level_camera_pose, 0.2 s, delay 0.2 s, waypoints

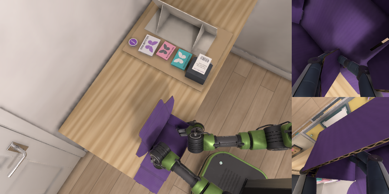R 200 1309 294, -34 87 36, -82 -9 -57, 29, tips 0 -20 144, 12 24 145, -12 28 146. L 55 1328 160, -4 90 43, 8 43 -90, 0, tips 0 1 142, 12 -12 149, -12 -11 147. Base. Camera 2144, 0 94 33, 100 0 0
R550827324466587536418491443029t500500500i500500500m500500500 L514832290496590543508543410000t500500500i500500500m500500500 B500500500

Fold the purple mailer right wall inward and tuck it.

R549827323464585539423497436003t500516495i500491499m500489497 L515837290496591542508542410000t500477485i500533482m500528486 B499500500
